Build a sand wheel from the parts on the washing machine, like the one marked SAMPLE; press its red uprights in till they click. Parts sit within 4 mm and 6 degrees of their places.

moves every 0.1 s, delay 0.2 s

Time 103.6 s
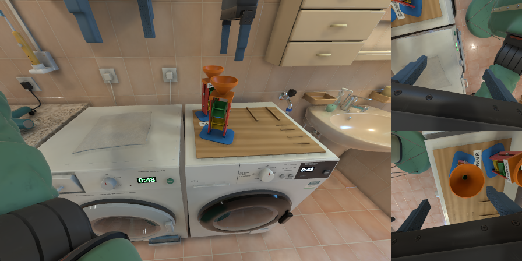C538 R525515360500600500484500599110e624460280 L472504317501600500466500406110e359496339 E521537

R500499498
hold
hold
hold
R501498498
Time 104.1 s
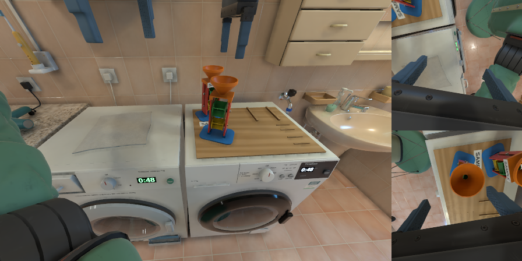C538 R525515360500600500484500599110e624460280 L472504317501600500466500406110e359495338 E521537

hold
hold
R500499498
hold
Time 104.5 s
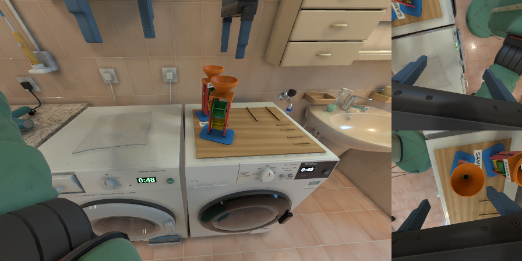C538 R525515360500600500484500599110e624460280 L472504317501600500466500406110e359495339 E521537

hold
hold
hold
